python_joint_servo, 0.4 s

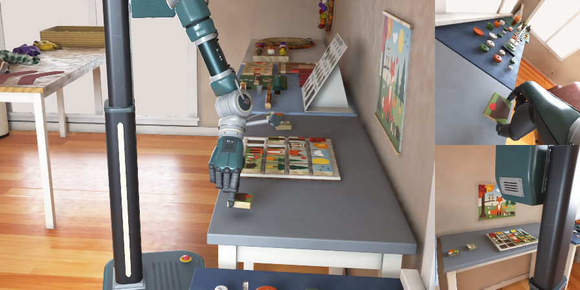R joints 7 89 -73 78 48 -41 139, 170 -696 50, -1 0 -100, -31 -95 0, 32, tips 15 14 125, 15 78 125, 7 44 68, -10 40 60, -21 39 55. Torso joints 855. Base. Camera -55 -1941 589, 14 94 -31, 99 -15 0
arm.servo_j([0.114, 1.559, -1.282, 1.361, 0.845, -0.711, 2.419])
arm.gripper.move(0.032)
arm.move_thumb(0.015, 0.014, 0.125)
arm.move_index(0.015, 0.078, 0.125)
arm.move_middle(0.007, 0.044, 0.068)
arm.move_ring(-0.010, 0.040, 0.060)
arm.move_little(-0.021, 0.039, 0.055)
torso.move(0.855)
base.move(0.000, 0.000, 0.000)

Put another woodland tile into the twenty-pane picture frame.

arm.servo_j([0.083, 1.678, -1.317, 1.738, 0.279, -0.721, 2.559])
arm.gripper.move(0.017)
arm.move_thumb(0.016, 0.025, 0.124)
arm.move_index(0.016, 0.068, 0.124)
arm.move_middle(0.007, 0.044, 0.064)
arm.move_ring(-0.010, 0.041, 0.058)
arm.move_little(-0.021, 0.041, 0.052)
